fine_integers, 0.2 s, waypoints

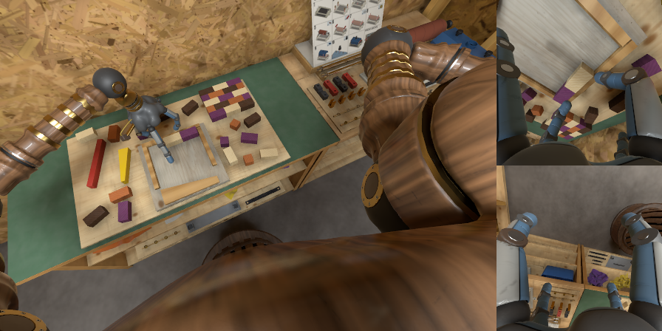R 69 -747 228, 0 0 -100, 46 89 0, 195, tips 0 -110 179, 109 0 179, 0 109 179, -109 0 179. L 669 100 107, 1 -23 -97, 7 97 -23, 70, tips 0 53 178, 144 0 159, 0 -37 179, -145 0 158. Base. Camera 91 -24 836, 39 -15 -91, -37 -93 0
6937,-74695,22845,-7351,-30507,49,19540,0,-10961,17892,10942,2,17897,0,10939,17899,-10941,2,17898,66906,10018,10703,999,31011,-3627,6980,0,5256,17845,14392,2,15949,-5,-3684,17855,-14538,1,15779,0,0,0

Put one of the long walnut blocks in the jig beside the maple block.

6995,-74722,22809,-7349,-30506,37,19540,0,-10956,17894,10936,2,17900,-1,10936,17900,-10936,2,17900,70366,10239,11412,5641,30257,-3094,6322,0,4656,17845,14556,1,15695,-5,-3384,17855,-14626,1,15809,-7,-6,0
